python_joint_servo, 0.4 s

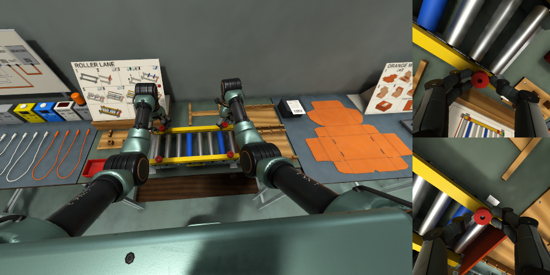R joints 42 -10 56 -8 -99 56, 623 -146 101, 0 0 -100, 64 -76 0, 34, tips 0 -26 145, 12 25 147, -12 25 146. L joints 42 -5 57 -4 -99 -56, 626 190 99, 0 0 -100, -52 85 0, 29, tips 0 23 144, 12 -25 146, -12 -22 146. Torso joints 891. Base. Camera 127 -6 731, 55 -5 -83, -8 -100 0
right.servo_j([0.739, -0.177, 0.980, -0.134, -1.726, 0.970])
right.gripper.move(0.034)
right.move_thumb(0.000, -0.026, 0.145)
right.move_index(0.012, 0.025, 0.147)
right.move_middle(-0.012, 0.025, 0.146)
left.servo_j([0.733, -0.095, 1.001, -0.076, -1.732, -0.973])
left.gripper.move(0.029)
left.move_thumb(0.000, 0.023, 0.144)
left.move_index(0.012, -0.025, 0.146)
left.move_middle(-0.012, -0.022, 0.146)
torso.move(0.891)
base.move(0.000, 0.000, 0.000)

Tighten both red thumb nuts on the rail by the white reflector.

right.servo_j([0.736, -0.172, 0.987, -0.124, -1.728, 0.075])
right.gripper.move(0.035)
right.move_index(0.012, 0.026, 0.147)
left.servo_j([0.735, -0.096, 0.998, -0.075, -1.738, -0.076])
left.gripper.move(0.031)
left.move_thumb(0.000, 0.024, 0.145)
left.move_middle(-0.012, -0.024, 0.147)
